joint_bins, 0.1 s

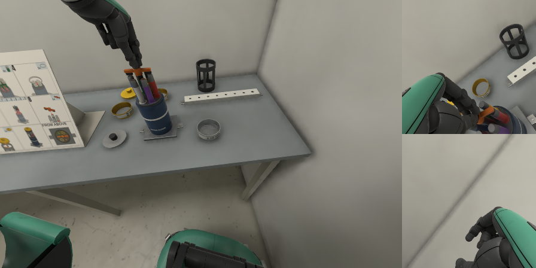R joints 146 4 -30 58 30 -111 25, 480 -96 686, 58 0 -82, 82 -1 58, 17, tips 15 24 124, 15 70 126, 6 43 74, -10 40 66, -22 39 60. L joints 113 68 -67 122 75 -101 64, 488 262 248, 0 0 -100, -96 -30 0, 0, tips 15 -42 124, 24 -51 125, 6 -50 125, -10 -40 63, -21 -39 57. Torso joints 157. Base. Head 13 38. Camera 185 19 389, 60 18 -78, 22 -97 -5

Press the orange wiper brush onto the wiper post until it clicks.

128 128 128 127 128 128 128 47 128 128 128 128 128 128 128 128 128 128 128 128 128 128 128 127 129 128 129 127 129 128 0 129 124 126 127 130 127 128 131 126 128 127 127 128 128 128 128 128 128 128 128 128
